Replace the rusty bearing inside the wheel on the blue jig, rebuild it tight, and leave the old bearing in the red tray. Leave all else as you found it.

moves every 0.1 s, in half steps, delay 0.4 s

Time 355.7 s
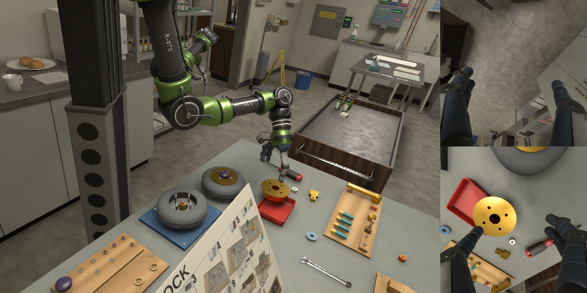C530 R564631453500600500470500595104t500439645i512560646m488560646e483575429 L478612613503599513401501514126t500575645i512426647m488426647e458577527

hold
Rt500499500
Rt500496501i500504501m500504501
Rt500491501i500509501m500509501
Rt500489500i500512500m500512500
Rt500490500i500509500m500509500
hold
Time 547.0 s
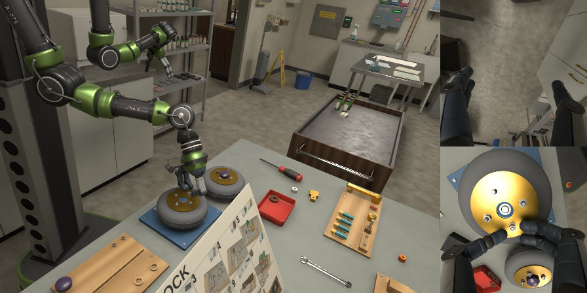C530 R495641420500600500439500579017t500482629i512517630m488516630e400572439 L433612624507599512408501540126t500575645i512426647m488426647e391577546

Rt500505500
Rt500505500i500495500m500495500
Rt500505500i500495500m500495500
Rt500505500i500495500
Rt500499500i500495500m500495500
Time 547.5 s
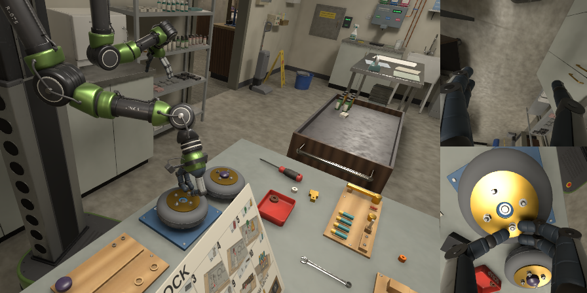C530 R495641420500600500439500579010t500486629i512513630m488513630e399572439 L433612624507599512408501540126t500575645i512426647m488426647e391577546

Rt500501499i500499499m500500499
Rt500503498i500498498m500499499
hold
R498500499500514500500i500497498
R499500497500554500500t500503498
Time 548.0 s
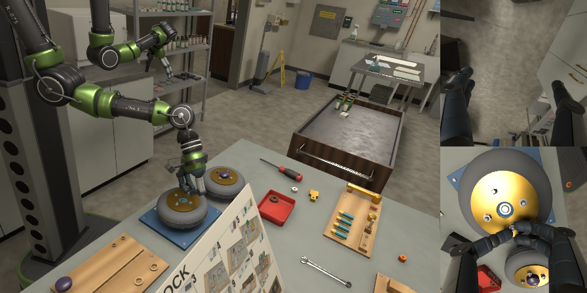C530 R495641420500600500439500579001t500490630i512509631m488506630e399572439 L433612624507599512408501540126t500575645i512426647m488426647e391577546

R499502496500598500500i500496498m500499499
R500502494501628498500t500504498m500498499
R500500494500638500500i500495498
R498500493500640500500t500505497m500498499
R496500492500640500500t500505498
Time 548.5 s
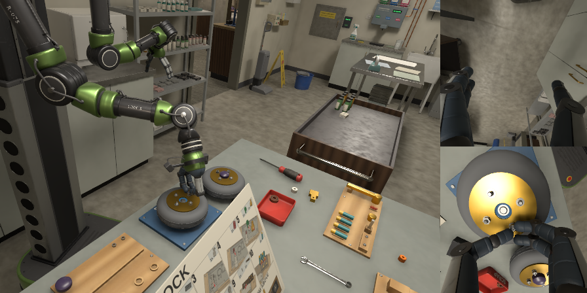C530 R496641420500600500453500588000t500491628i512510631m488506629e401571439 L433612624507599512408501540126t500575645i512426647m488426647e391577546

R494500492501640498500
R492500491501640498500i500494497
R492500493503640499500
R489500494503640499500
R489500496504640499500
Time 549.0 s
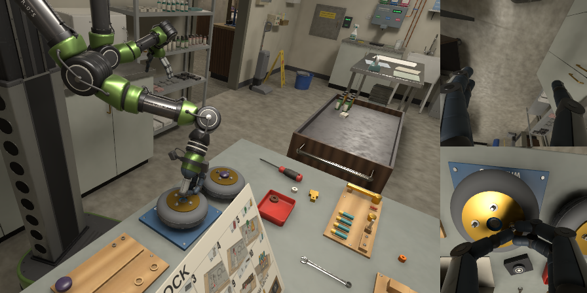C530 R496641419502600500550499587000t500492628i512510631m488504628e419561439 L433612624507599512408501540126t500575645i512426647m488426647e391577546

R490500497504640499500
R490500499506642500500
R490500499506642500500
R491500501506642500500
R492502504504640499500
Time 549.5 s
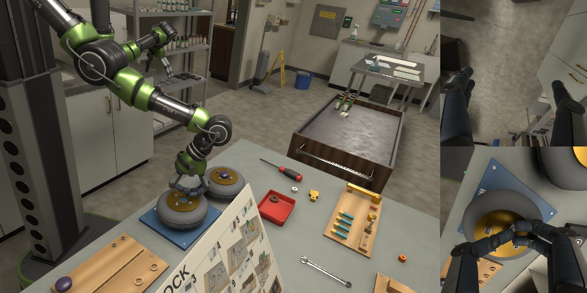C530 R495641418503600498600497502000t500492628i512510631m488504628e432551432 L433612624507599512408501540126t500575645i512426647m488426647e391577546

R494502506504640501500
R494500506504642501500
R496500507504642499500
R498500508503642499500
R498500508501642498500
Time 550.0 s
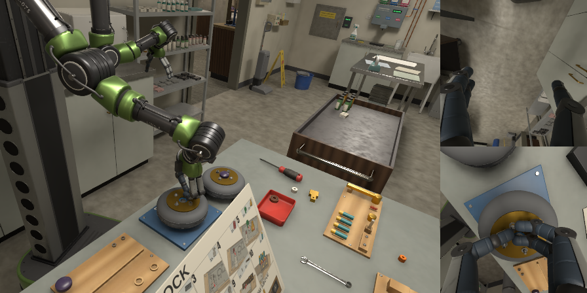C530 R493641418501600498553498415000t500492628i512510631m488504628e425556426 L433612624507599512408501540126t500575645i512426647m488426647e391577546

R498500506501642498500
R501500504501642496500
R503500503499638496500
R503502503499632496500
R504500501499622496500
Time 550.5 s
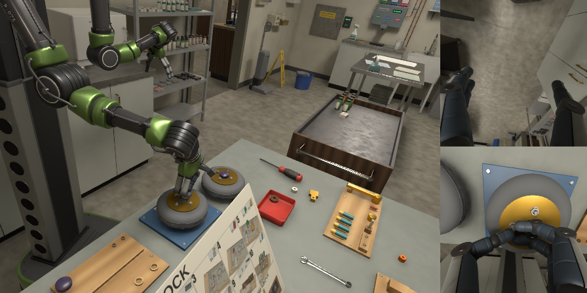C530 R493641420498600499453498412000t500492628i512510631m488504628e406568429 L433612624507599512408501540126t500575645i512426647m488426647e391577546

R504500501499588496500
R502500501499548496500
hold
hold
hold
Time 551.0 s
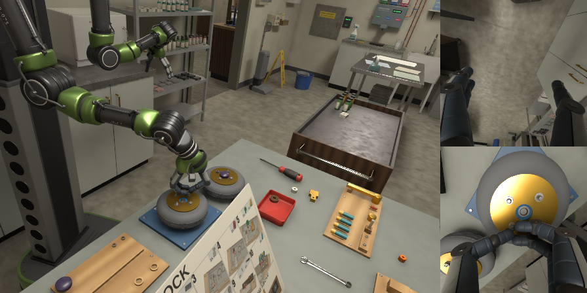C530 R494641421498600501401498488000t500492629i512510631m488504628e394573435 L433612624507599512408501540126t500575645i512426647m488426647e391577546

R498500499498496499500t500504498
R496500499498488499500t500502499i500497499
R494498498500454500500t500499500i500501500m500501500
R493494496500420500500t500498500i500502500m500502500
R494492494500388500500t500496500i500504500m500504500
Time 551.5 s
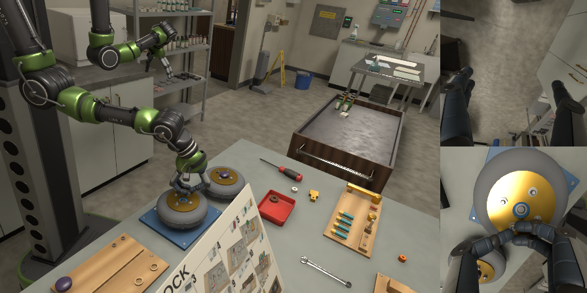C530 R494641421500600501400500502000t500492629i512510631m488504628e392574436 L433612624507599512408501540126t500575645i512426647m488426647e391577546

R494492494501370498500t500496500i500505500m500505500
R496492492501358498500t500492500i500506500m500509501
R498494493501352498500m500509502
R501494492501350498500
R501496492502350501500t500498501
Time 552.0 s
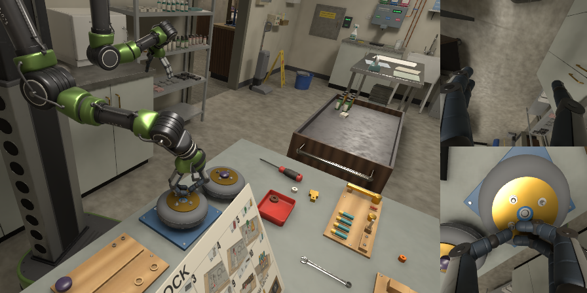C530 R493641420499600500411499455003t500489629i512512631m488507628e394573435 L433612624507599512408501540126t500575645i512426647m488426647e391577546

R501496492502350501500m500502501
R502496494500350500500
R502496494500350500500
R503496497499350502500
R503496497497352501500
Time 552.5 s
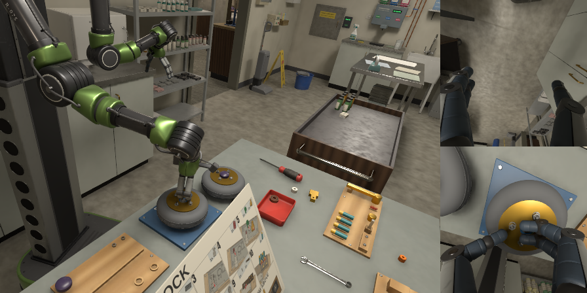C530 R493640418500600499498499400017t500482629i512517631m488516630e410566428 L433612624507599512408501540126t500575645i512426647m488426647e391577546

R504496501497352501500
R504498501497350501500
R505498504497350501500
R503498503497350501500
R503498505497350501500
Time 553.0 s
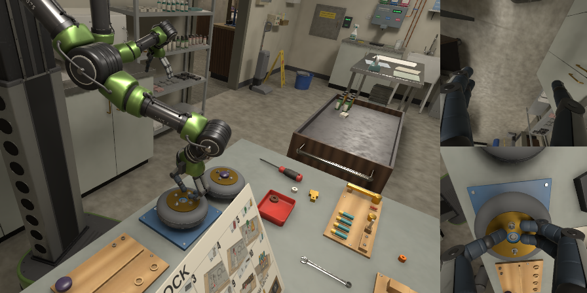C530 R494640417502600500589498454018t500482630i512517631m488517630e429552426 L433612624507599512408501540126t500575645i512426647m488426647e391577546

R501498504497350501500
R500498506497350501500
R498498506497350501500
R496500505498352499500
R494504506498352499500
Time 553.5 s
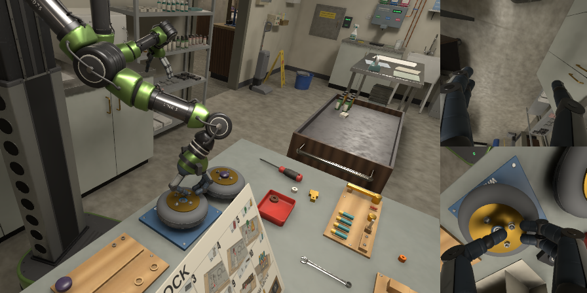C530 R496640418501600500581499558018t500482630i512517631m488517630e429553435 L433612624507599512408501540126t500575645i512426647m488426647e390577546

R492508506498352499500
R494508504498376499500
R496504501499424497500
hold
R498500499501492498500
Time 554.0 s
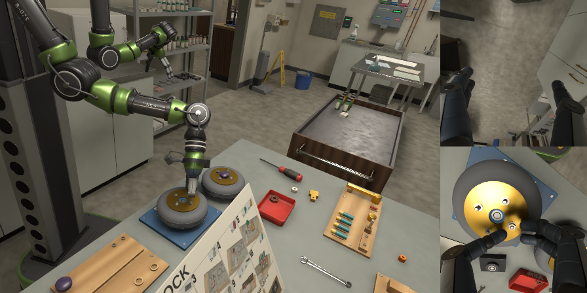C530 R496640420500600501485499599018t500482630i512517631m488517630e410567440 L433612624507599512408501540126t500575645i512426647m488426647e391577546

hold
hold
Rt500504500i500495500m500496500
Rt500505500m500495500
Rt500505500i500494500m500495500
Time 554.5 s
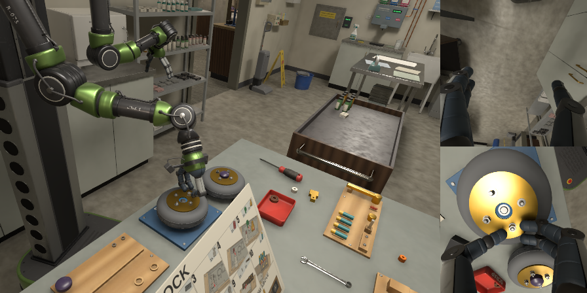C530 R496641420500600500443500582018t500482630i512517631m488517630e400571439 L433612624507599512408501540126t500575645i512426647m488426647e391577546

Rt500505500i500494500m500495500
Rt500505500i500494500m500495500
Rt500505500i500494499m500495500
Rt500500499i500499499m500495500
Rt500501499i500498499m500500499
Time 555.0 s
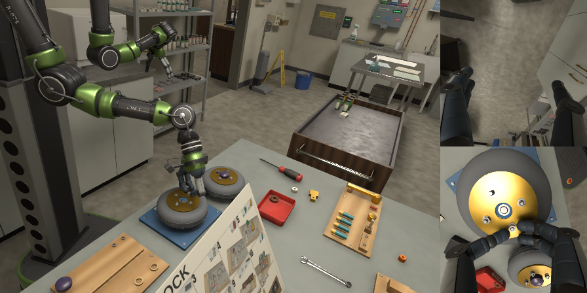C530 R495641420500600500444500583008t500486630i512512631m488512631e400571439 L433612624507599512408501540126t500575645i512426647m488426647e391577546

Rt500504498i500496498m500499499
Rt500505498i500496498
R498498499500508500500t500504498
R499500497500546500500
R499502496502588501500t500503498i500495497m500499499
R500502494500622500500t500504498m500498499
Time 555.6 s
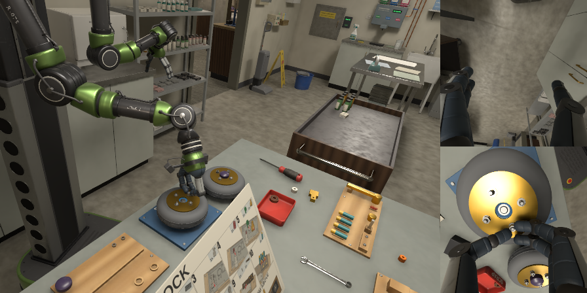C530 R496641420500600500444500583001t500489629i512509631m488507630e400571439 L433612624507599512408501540126t500575645i512426647m488426647e391577546

R499502491500634500500i500494497
R497500491498638499500t500505498
R495500490500638500500m500499499
R494500492501640498500
R492500491503640499500i500493496
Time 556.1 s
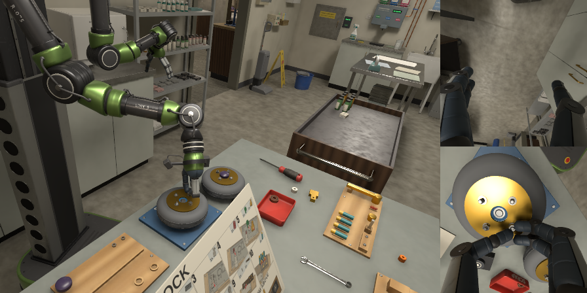C530 R496641420500600501481499598000t500491628i512509631m488506629e408568440 L433612624507599512408501540126t500575645i512426647m488426647e391577546

R492500493503640499500
R489502494503638499500
R489500496504638499500
R488500498504638499500
R490500499504640499500
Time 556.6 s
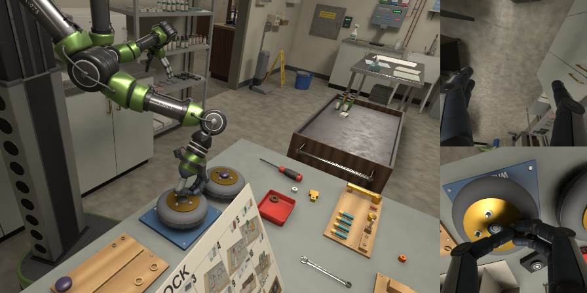C530 R496641418503600500574498567000t500492628i512510631m488504628e426556437 L433612624507599512408501540126t500575645i512426647m488426647e391577546

R490502499504640499500
R491502501506640500500
R491502503506638500500
R492500504506640502500
R494500504504640501500
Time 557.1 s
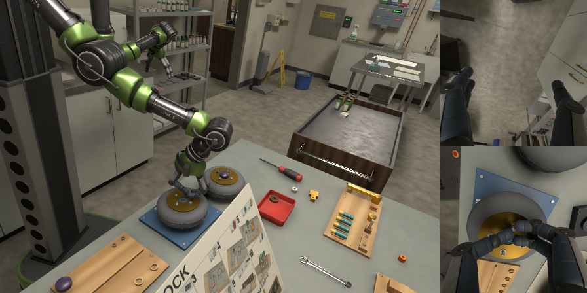C530 R494641418503600498596497472000t500492628i512510631m488504628e431550429 L433612624507599512408501540126t500575645i512426647m488426647e391577546

R496500507502640501500
R498500508503640499500
R498502508501640498500
R500500506501640496500
R501502504499640497500
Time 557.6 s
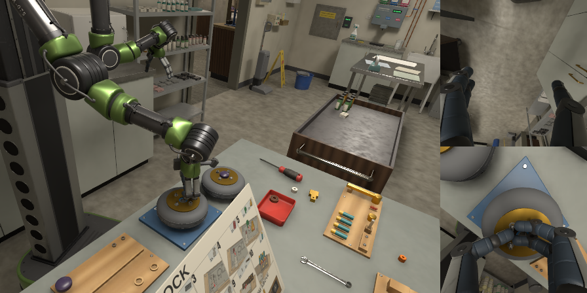C530 R493641418500600499526499403000t500492628i512510631m488504628e418561426 L433612624507599512408501540126t500575645i512426647m488426647e391577546

R503502505499638496500
R503502503499634496500
R504500501499626496500
R504500501499594496500
R502500501499554496500
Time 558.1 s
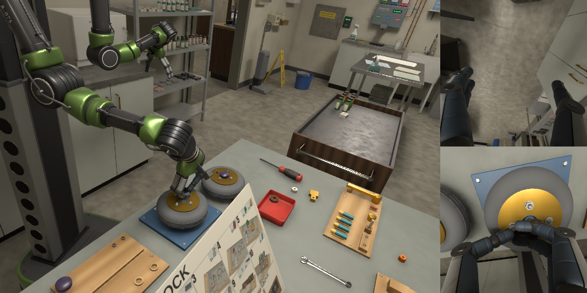C530 R493641420498600500431498428000t500492628i512510631m488504628e400571431 L433612624507599512408501540126t500575645i512426647m488426647e391577546

hold
hold
hold
R499500497498500499500
hold
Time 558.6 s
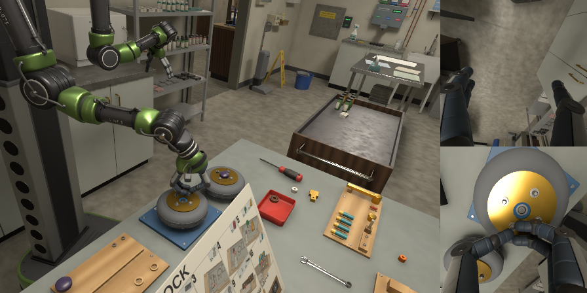C530 R494641421499600501400499499000t500492629i512510631m488504628e393574436 L433612624507599512408501540126t500575645i512426647m488426647e391577546

hold
R496500499500496500500t500503498i500495497
R496498499500486500500t500501500i500499500
R494496498500454500500t500499500i500501500m500501500
R493492496500418500500t500497500i500503500m500503500
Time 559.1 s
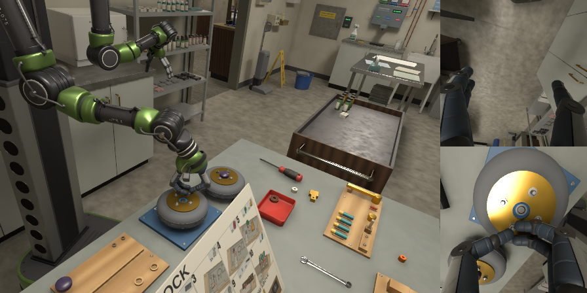C530 R494641421500600500400500502000t500492629i512510631m488504628e392574436 L433612624507599512408501540126t500575645i512426647m488426647e391577546

R493492496500388500500t500496500i500504500m500504500
R494490494500372500500t500494500i500506500m500507501
R497490495501364498500t500492500i500506499m500509501
R498494493503362499500t500494501m500508502
R500496494503360499500i500502500
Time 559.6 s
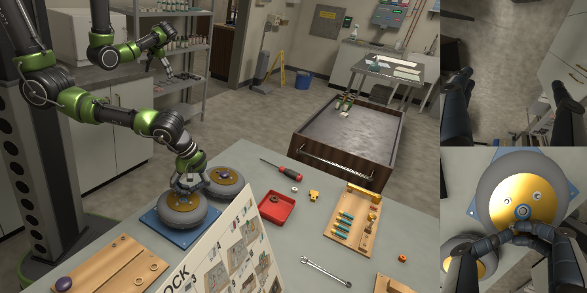C530 R493641420499600500402499480000t500491629i512510631m488505628e393574435 L433612624507599512408501540126t500575645i512426647m488426647e391577546

R501498492502360501500m500503501
R500496494500360500500
R500496494500362500500
R499496496500362500500
R501496496500362500500
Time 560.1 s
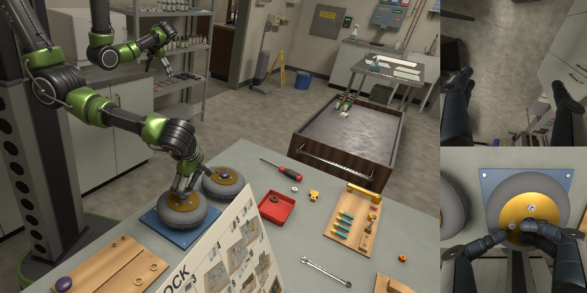C530 R493640419500600499462499407017t500482629i512517631m488515630e405568429 L433612624507599512408501540126t500575645i512426647m488426647e391577546

R503496497499362502500
R504498499499362502500
R504498499499362502500
R504498501499360502500
R503496503497360501500
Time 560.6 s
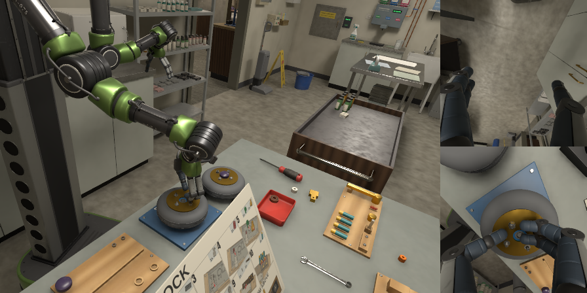C530 R493640418501600499560498420018t500482630i512517631m488516630e424556426 L433612624507599512408501540126t500575645i512426647m488426647e391577546

R503496505497360501500
R501496504497362501500
R501498504499362502500
R499498504499362502500
R498500506498360499500
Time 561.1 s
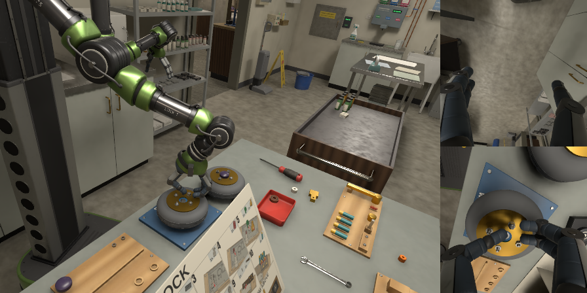C530 R495640417501600500600499510018t500482630i512517631m488516630e433549431 L433612624506599512408501540126t500575645i512426647m488426647e390577546

R496500505498360499500
R494502506498360499500
R494504506498362499500
R492510504498364499500
R495508503499396497500
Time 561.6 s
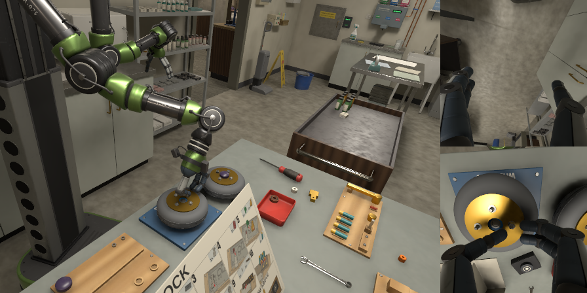C530 R496640419500600501543499590018t500482630i512517631m488516630e420561439 L433612624507599512408501540126t500575645i512426647m488426647e391577546

R496504499499438497500
hold
hold
hold
hold
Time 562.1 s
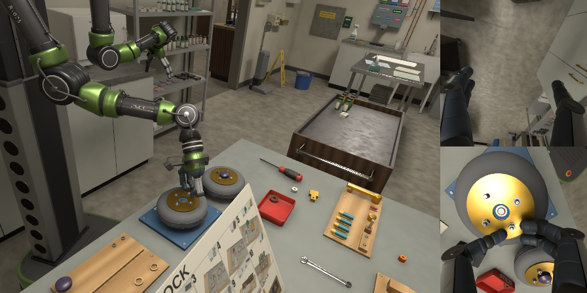C530 R495641420499600500448500586018t500482630i512517631m488516630e401571440 L433612624507599512408501540126t500575645i512426647m488426647e391577546

Rt500505500i500494500m500496501
hold
Rt500505500i500494499m500495500
Rt500505500i500494499m500495500
Rt500505500i500494500m500495500
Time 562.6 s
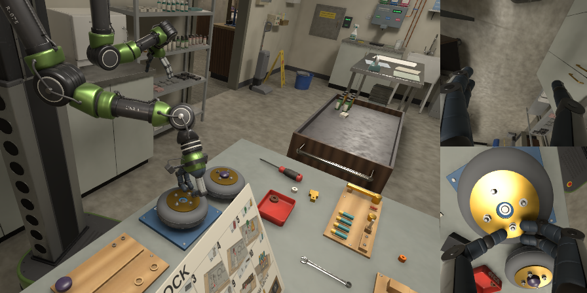C530 R496641420500600500439500580018t500482630i512517631m488516630e399572439 L433612624506599512408501540126t500575645i512426647m488426647e391577546

Rt500505500i500495500m500495500
Rt500500499i500500499m500495500
Rt500502498i500498498m500499499
Rt500503497i500496497m500499498
Rt500503498
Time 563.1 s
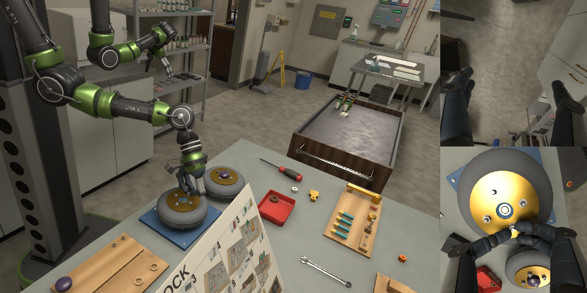C530 R495641420500600500440500580003t500489630i512509631m488510631e399572439 L433612624507599512408501540126t500575645i512426647m488426647e391577546

R498500499500514500500t500503499
R499500497502556501500
R499500496502598501500
R500502494502626501500
R500502494500636500500
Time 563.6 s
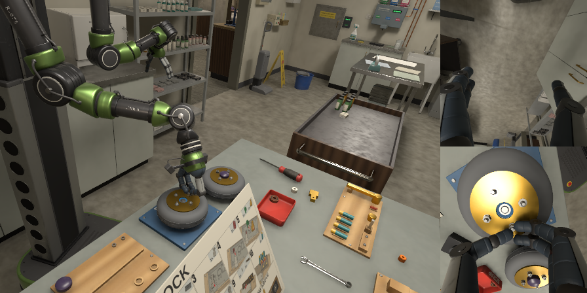C530 R495641420500600500440500580000t500491628i512509631m488506629e399572439 L433612624507599512408501540126t500575645i512426647m488426647e391577546

R498502493500640500500t500503499i500495498m500499500
R496500492500640500500t500504498
R492500491500640500500i500494497
R492500491500640500500t500505498m500499499
R492500493503640499500
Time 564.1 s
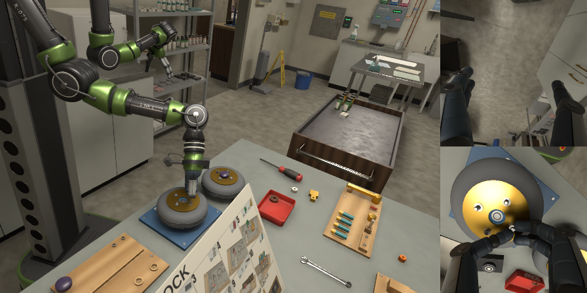C530 R496641419501600501501499600000t500491628i512509631m488506629e411566440 L433612624507599512408501540126t500575645i512426647m488426647e391577546

R491500495503640499500
R489500496504640499500
R489502496504640499500
R490502499504642499500
R489502501504642499500
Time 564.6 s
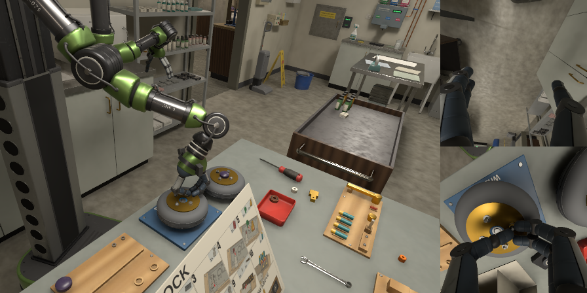C530 R495641418503600499586498550000t500492628i512510631m488505628e429554435 L433612624507599512408501540126t500575645i512426647m488426647e391577546

R491502503506642500500
R491502503506640500500
R492502504504640499500
R494502504504640501500
R496500507502642501500
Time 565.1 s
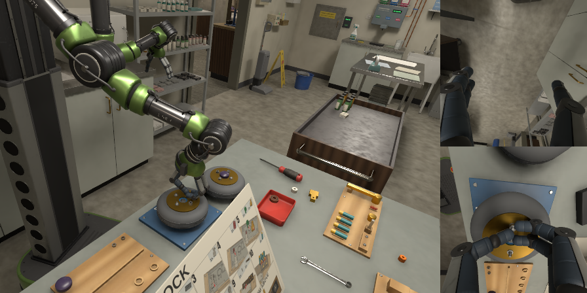C530 R494641418502600498587497451000t500492628i512510631m488505628e430552427 L433612624507599512408501540126t500575645i512426647m488426647e390577546

R496500505503642499500
R498502506501642498500
R500502506501640496500
R500502506501640496500
R503502505499638496500
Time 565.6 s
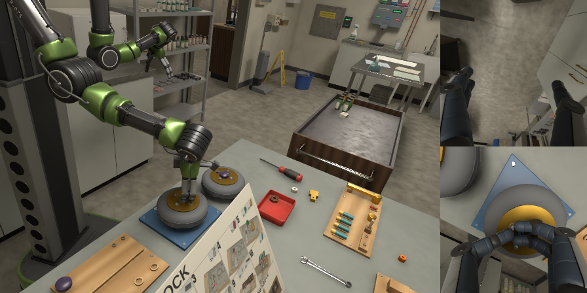C530 R493641419499600499503499400000t500492628i512510631m488505628e414563427 L433612624507599512408501540126t500575645i512426647m488426647e391577546

R503502503499632497500
R504502501499622497500
R504500501499588496500
R502500501497550495500
Rt500504498i500492496m500499500
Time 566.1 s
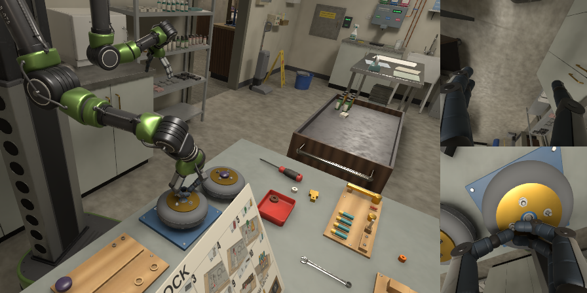C530 R493641420498600500416498446000t500492628i512510631m488505628e397572433 L433612624507599512408501540126t500575645i512426647m488426647e391577546

hold
hold
hold
R497500497500496500500t500503499i500495498
R497500497500486500500t500501500i500499500
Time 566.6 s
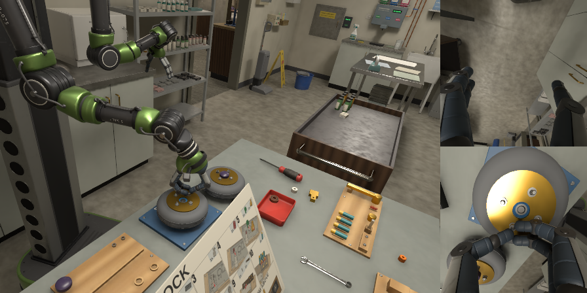C530 R494641421499600501400499502000t500492628i512510631m488505628e393574436 L433612624507599512408501540126t500575645i512426647m488426647e391577546

R495496496500454500500t500499500i500501500m500502500
R492494498500418500500t500497500i500503500m500503500
R491490495501388498500t500496500i500505500m500505500
R494490494501370498500t500493500i500507500m500508501
R496490492501358498500t500492500m500509501
